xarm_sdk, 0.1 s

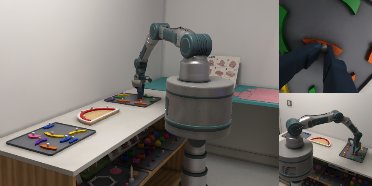R 375 -609 786, 0 1 -100, 21 98 0, 11. Base. Camera 133 1584 1332, 11 -97 -23, -99 -12 2
arm.set_servo_cartesian([374.7, -609.5, 786.0, 179.7, -0.3, 167.7])
arm.set_gripper_position(103)
base.move(0.0, 0.0, 0.0)

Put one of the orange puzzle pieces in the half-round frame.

arm.set_servo_cartesian([374.3, -609.3, 784.7, 179.7, -0.3, 167.7])
arm.set_gripper_position(89)
base.move(-0.1, -0.2, 0.0)
